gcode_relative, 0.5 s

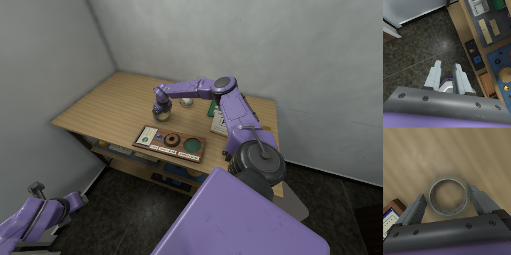R 638 -427 30, 29 -3 -96, -11 -99 0, 94. L 484 119 91, 40 -9 -91, -23 -97 0, 28. Base. Head -51 50. Camera 99 -59 652, 40 -49 -77, -78 -63 0

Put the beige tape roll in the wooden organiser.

T1 G91 G1 X-1.6 Y0.9 Z9.6 A0.0 B0.0 C0.0 S79.5
